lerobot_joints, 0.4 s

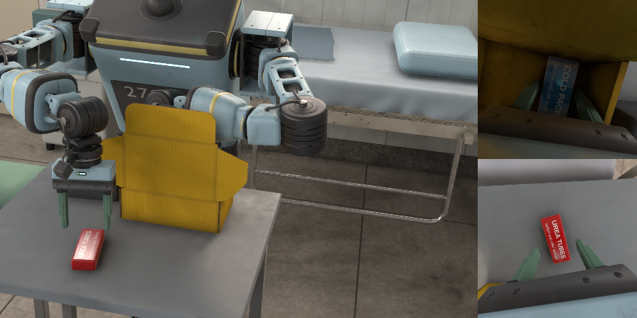R joints 123 9 -93 74 87 -82 54, 592 1 71, 14 4 -99, 20 -98 -1, 70. L joints 115 28 -95 132 65 -93 105, 388 79 23, 28 1 -96, 1 -100 -1, 69. Torso joints 345. Base. Camera 1632 490 762, -88 -17 -44, -21 98 5
{"right_j1.pos": 123.5, "right_j2.pos": 8.9, "right_j3.pos": -93.2, "right_j4.pos": 74.1, "right_j5.pos": 86.6, "right_j6.pos": -82.4, "right_j7.pos": 53.9, "right_grip.pos": 64, "left_j1.pos": 114.8, "left_j2.pos": 27.7, "left_j3.pos": -94.8, "left_j4.pos": 132.4, "left_j5.pos": 65.0, "left_j6.pos": -93.0, "left_j7.pos": 105.5, "left_grip.pos": 62, "t1.pos": 344.7, "forward.pos": 0.0, "left.pos": 0.0, "turn_left.pos": 0.0}

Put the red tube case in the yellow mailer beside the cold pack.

{"right_j1.pos": 119.6, "right_j2.pos": 7.7, "right_j3.pos": -96.0, "right_j4.pos": 71.9, "right_j5.pos": 84.1, "right_j6.pos": -78.3, "right_j7.pos": 51.8, "right_grip.pos": 54, "left_j1.pos": 122.1, "left_j2.pos": 29.3, "left_j3.pos": -84.9, "left_j4.pos": 135.4, "left_j5.pos": 79.1, "left_j6.pos": -98.3, "left_j7.pos": 104.5, "left_grip.pos": 59, "t1.pos": 345.8, "forward.pos": 0.0, "left.pos": 0.0, "turn_left.pos": 0.0}
